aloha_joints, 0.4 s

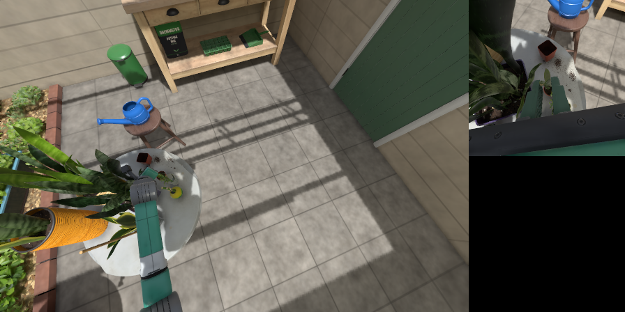R joints 75 -28 -96 92 -4 -56 132, 417 424 815, 47 52 -71, 83 -53 16, 16. Torso joints 300. Camera 256 3 1508, 36 2 -93, 5 -100 0
[1.308, -0.488, -1.680, 1.599, -0.075, -0.970, 2.304, 0.14, 0.300]

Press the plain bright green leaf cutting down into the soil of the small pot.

[1.328, -0.493, -1.686, 1.596, -0.067, -0.985, 2.296, 0.13, 0.300]
